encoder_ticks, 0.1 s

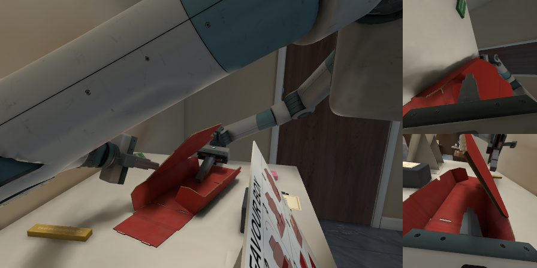R joints 42 40 -70 69 133 -63 74, 552 -136 18, -15 89 -42, 99 17 1, 0. L joints 52 41 -77 87 129 -41 7, 595 49 114, 2 -90 -43, 0 -43 90, 0. Torso joints 815. Base. Camera 55 575 393, 55 -80 -23, -82 -57 2
2531,2501,1247,2834,3566,1332,2888,0,2635,2512,1174,3038,3518,1577,2131,0,815,0,0,2048

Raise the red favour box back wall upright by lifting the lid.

2532,2498,1229,2831,3540,1349,2901,0,2666,2550,1100,3147,3428,1664,2249,0,814,0,0,2048
